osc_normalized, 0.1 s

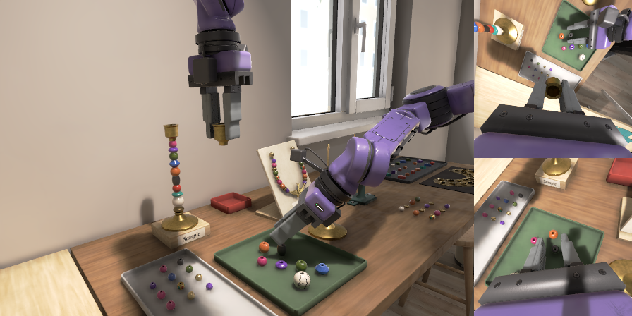R 512 154 54, 65 29 -71, 41 -91 0, 33. L 551 263 267, 0 0 -100, -99 -12 0, 30. Base. Camera 192 621 332, 66 -72 -22, -74 -67 -5

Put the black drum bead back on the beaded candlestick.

[0.002, 0.002, -0.053, 0.000, 0.000, 0.000, 0.31, 0.000, 0.000, 0.000, 0.000, 0.000, 0.000, 1.00, 0.000, 0.000, 0.000]
